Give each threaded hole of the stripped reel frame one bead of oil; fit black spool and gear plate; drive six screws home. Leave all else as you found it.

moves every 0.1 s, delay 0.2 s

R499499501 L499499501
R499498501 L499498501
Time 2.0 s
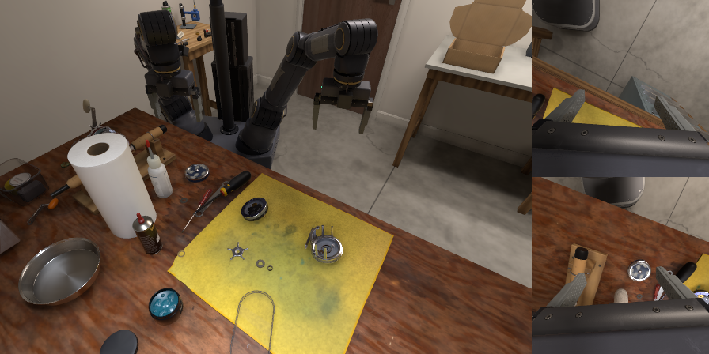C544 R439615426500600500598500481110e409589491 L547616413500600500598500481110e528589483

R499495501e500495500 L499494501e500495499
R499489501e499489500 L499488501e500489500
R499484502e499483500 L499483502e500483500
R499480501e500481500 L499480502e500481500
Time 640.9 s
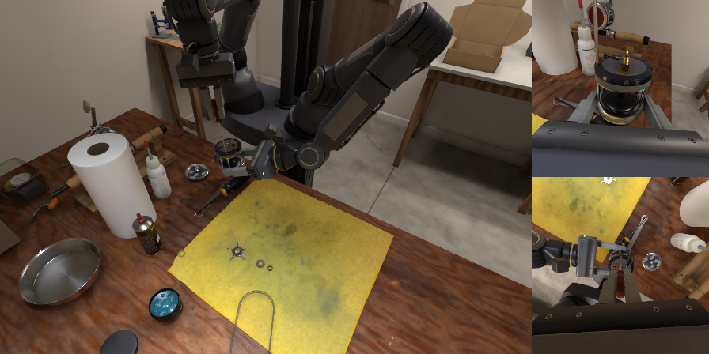C544 R472593394509600498401509492011e489540471 L475634401409534525527501596069e573552400

R501499502494442502500
R501499503494440501500
R500499504495440501500
R499499503494440502500
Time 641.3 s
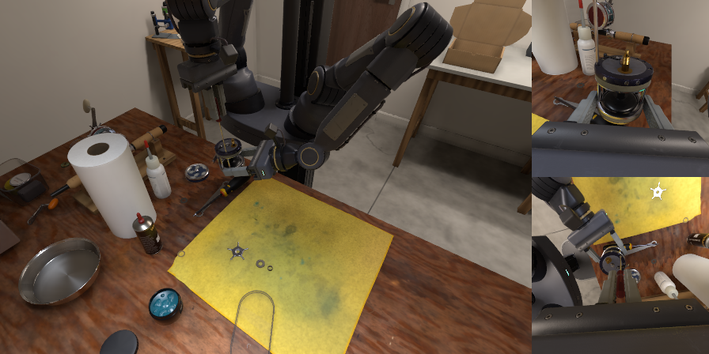C544 R473593394509600497439503421011e484537473 L475634401409534525527501596069e573552400

R500499503494439502500e487496503
R500499504494439501500
R499499503495441501500
R498499503495441502500
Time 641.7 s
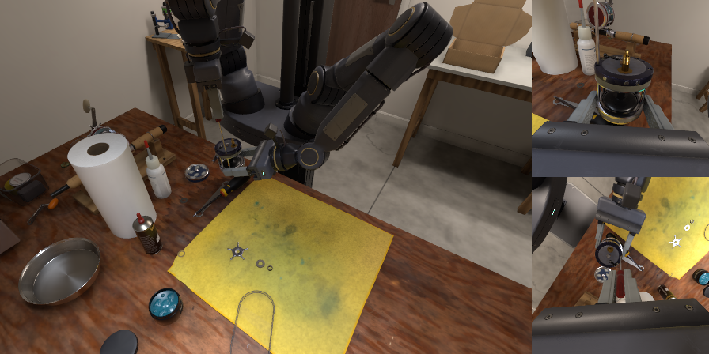C544 R473593395509600497525495403011e478534474 L475635401409534525527501596069e573552400

R498499502494440502500
R499499502494441501500e487498501
R498499502494441501500
R498500502494440502500
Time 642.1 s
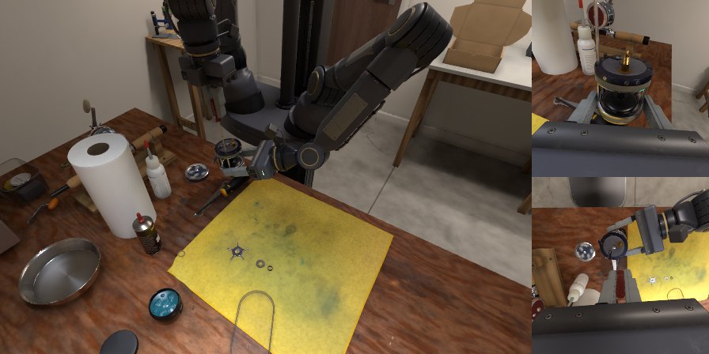C544 R472593395509600497590490458011e470533475 L475635401409534525527501596069e573552400

R498500502494440502500
R498499501494441502500
R498499500494441502500
R499499500495441502500e490503496
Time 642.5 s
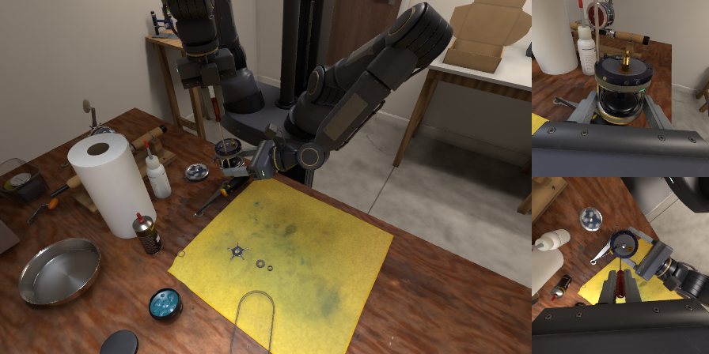C544 R472593395509600497589493546011e464532476 L475635401409534525527501596069e573552400

R499500500495440502500
R500500500494440502500
R500499500494440501500
R500499500494440501500
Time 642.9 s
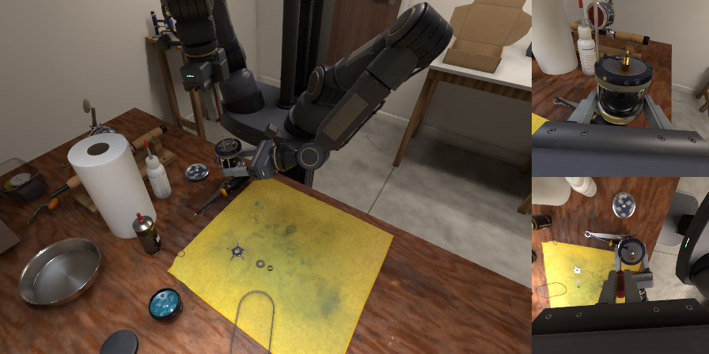C544 R471593395509600498520500598011e459533474 L475635401409534525527501596069e573552400

R500499500494440502500
R501499501494441502500e492504497
R501499501494440502500
R501499501494439501500
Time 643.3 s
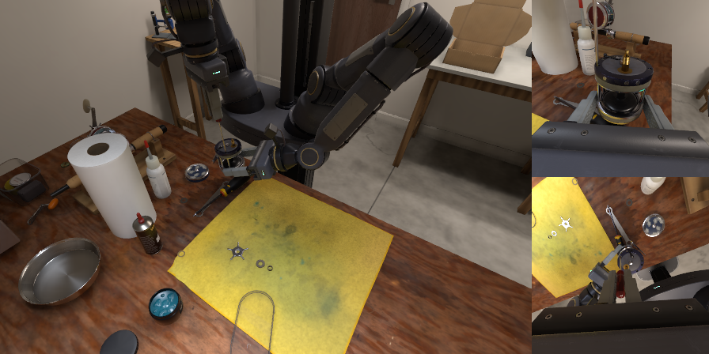C544 R472593394509600497437508577011e453535473 L475635401409534525527501596069e573552400

R501499501495444501500
R501499501497466501500
R501499502499487501500
R500499502
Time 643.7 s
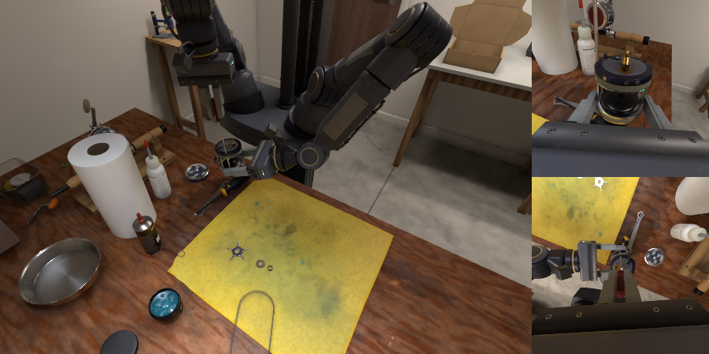C544 R472593394509600497401510505011e449537472 L475635401409534525527501596069e573552400

hold
R499500501
R499503502
R500505502500503499500
R499503502502524499500
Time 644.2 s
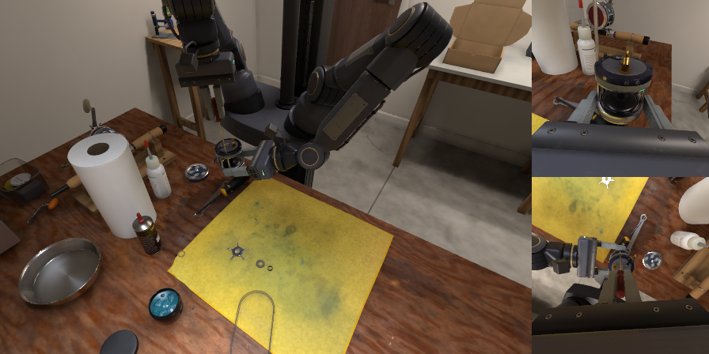C544 R472593394509600498400509500011e448537471 L475635401409534525527501596069e573552400

R499502502504547499500
R499501502505558498500e513495503
R499501502505560498500
R499501502506560499500
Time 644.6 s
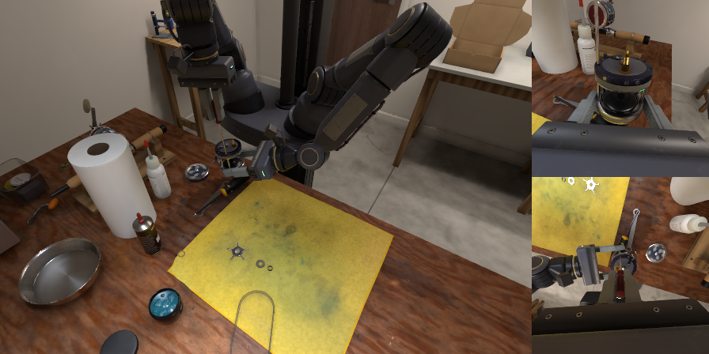C544 R472594394509600497406510534011e449536472 L475635401409534525527500596069e573552400

R499501503506560499500
R499502503505562498500
R499501503505561499500
R500501503506562499500
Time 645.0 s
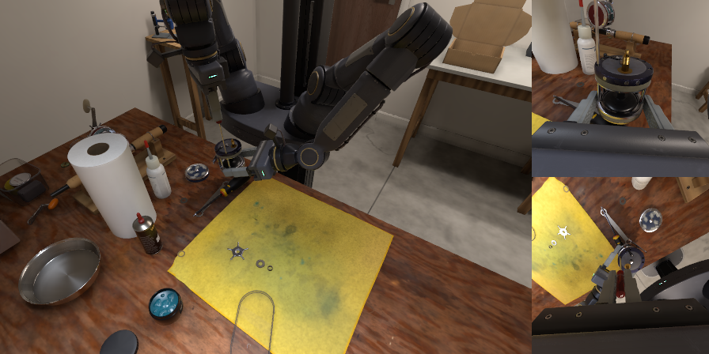C544 R471594394510600498468505595011e455535473 L475635401409534525527500596069e573552400

R500502503506561499500e517497502
R501502503506560499500
R501501503506561499500
R501501503506561499500
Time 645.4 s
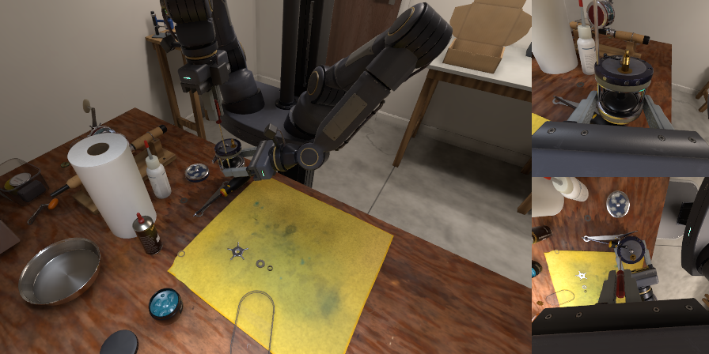C544 R471594395510599497554497584011e460533475 L475635401410534525527500596069e573552400

R501501503506562499500
R501502502506561499500
R501502502506560498500e518502499
R501501502506561498500
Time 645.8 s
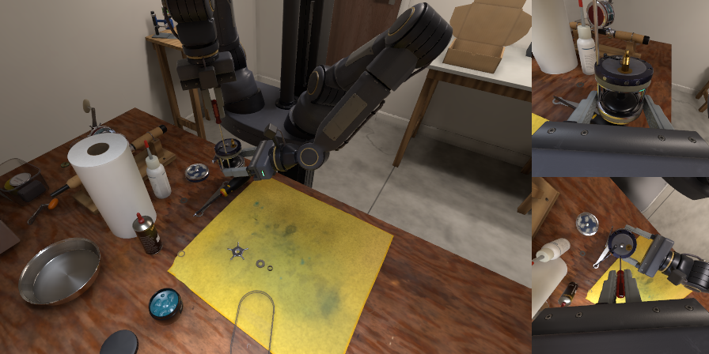C544 R472594395510600497599491510011e466532475 L475635402410534525527500596069e573552400

R502501502506561499500
R502501501506561499500
R501501500506560499500
R500502500506561498500
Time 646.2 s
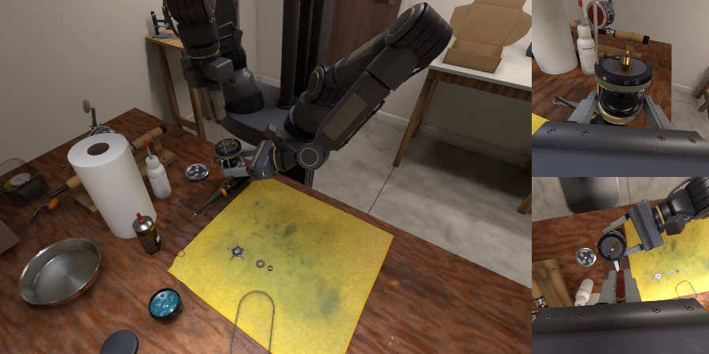C544 R473594395510599497569491428011e473533475 L475635402410534525527500596069e573552400

R500502500506561498500e519507494
R500501501506562498500
R500501501506560498500
R500501501506561498500
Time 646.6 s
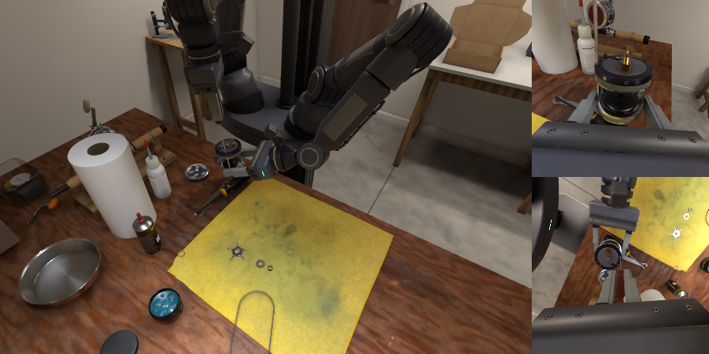C544 R473594394510599497487498401011e480535474 L475635401410534525527500596069e573552400

R499502500506560498500
R499502501506560499500e517510492
R499501501506556499500
R500498501503535499500
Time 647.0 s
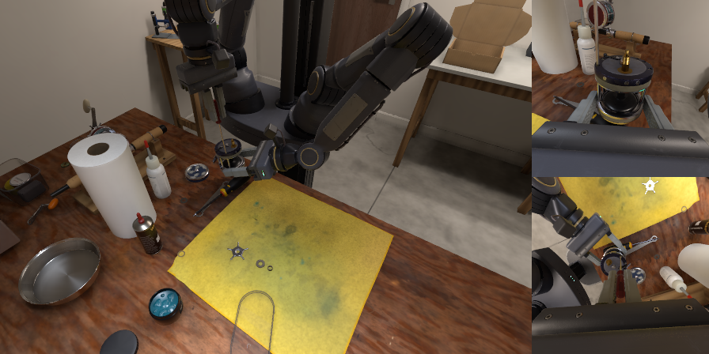C544 R472594394510599497415507448011e486538472 L475635401409534525527500596069e573552400

R500495502501510499500
R500496502498478501500
R500498502495453501500
R501498502494442501500
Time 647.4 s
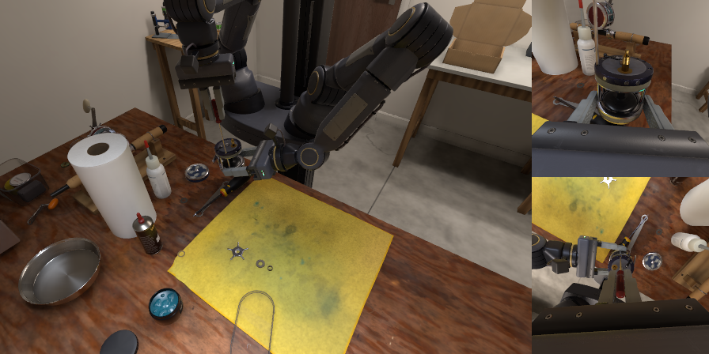C544 R472593394510600498401510497011e489540470 L475634401409534525527501596069e573552400

R501499503494442501500e489494504
R501499503494441502500
R501499504494440502500
R500499504494441501500
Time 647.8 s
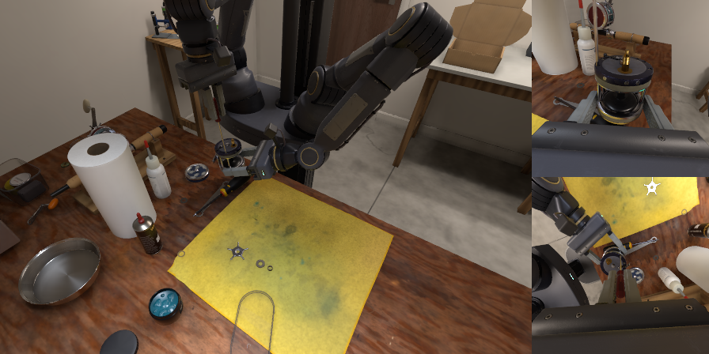C544 R473593394510599497431505428011e484537472 L475634401409534525527501596069e573552400

R499499503495441501500
R499499503494440502500
R499499503494440502500e487497502
R499499503494441502500
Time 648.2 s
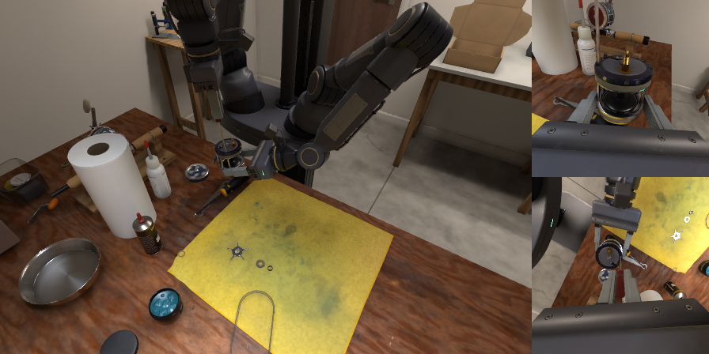C544 R473593395510600498513496401011e477534474 L475635401409534525527501596069e573552400

R499499503495441502500
R498500502495441501500
R498499502494440501500
R498499502494439502500e487500500
